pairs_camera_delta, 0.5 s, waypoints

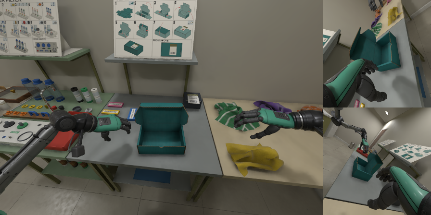R 338 93 472, -44 56 70, -82 -58 -6, 70, tips 15 4 124, 21 89 125, 4 89 125, -13 90 122, -27 92 108. L -192 123 522, -2 58 82, -89 36 -28, 71, tips 15 -4 125, 21 -90 126, 4 -90 125, -13 -91 122, -28 -92 108. Base. Head 4 38. Camera 560, -1 -77 -64

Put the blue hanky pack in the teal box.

R: position x=-3 y=+0 z=-1 rotation rx=+0.1 ry=+0.2 rz=-0.1 grip=+1 thumb thumb_x=+0 thumb_y=-1 thumb_z=+0 index index_x=+0 index_y=+0 index_z=+0 middle middle_x=+0 middle_y=+0 middle_z=+0 ring ring_x=+0 ring_y=+0 ring_z=+0 little little_x=+0 little_y=+0 little_z=+0 | L: position x=-3 y=+1 z=+0 rotation rx=+0.0 ry=+0.1 rz=-0.2 grip=-1 thumb thumb_x=+0 thumb_y=+0 thumb_z=+0 index index_x=+0 index_y=+0 index_z=+0 middle middle_x=+0 middle_y=+0 middle_z=+0 ring ring_x=+0 ring_y=+0 ring_z=+0 little little_x=+0 little_y=-1 little_z=+0 | base forward=-18 left=+95 turn_left=-10.2
